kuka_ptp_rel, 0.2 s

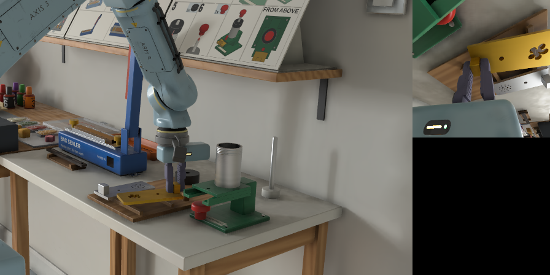R joints -8 47 2 100 -19 41 -67, 584 69 53, -2 -7 -100, -95 30 -1, 13. Torso joints 514. Base. Camera -140 -811 425, 66 72 -23, 74 -67 5

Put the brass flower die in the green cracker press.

PTP_REL {A1 4.35, A2 -3.27, A3 2.58, A4 4.45, A5 7.88, A6 -2.88, A7 5.21}
GRIP(0.0)
